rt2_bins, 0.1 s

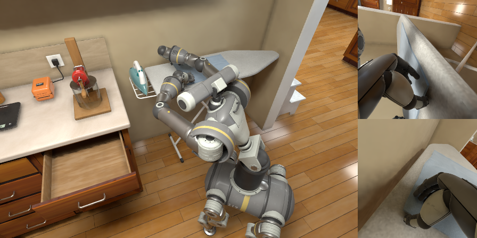R 762 -588 894, 15 -27 -95, -71 -70 9, 37, tips 13 15 104, 18 64 105, 4 64 105, -9 65 102, -23 66 92. L 574 -396 890, 38 -49 -78, 72 69 -8, 23, tips 9 -15 104, 12 -64 105, 5 -37 63, -8 -33 56, -18 -33 50. Camera 137 764 1768, 28 -65 -71, -92 -40 0

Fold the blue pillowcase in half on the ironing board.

0 128 128 129 128 128 128 157 128 130 128 128 126 128 128 126 128 128 126 128 128 125 128 128 128 128 128 128 128 233 128 126 128 128 130 128 128 128 128 128 128 128 128 128 128
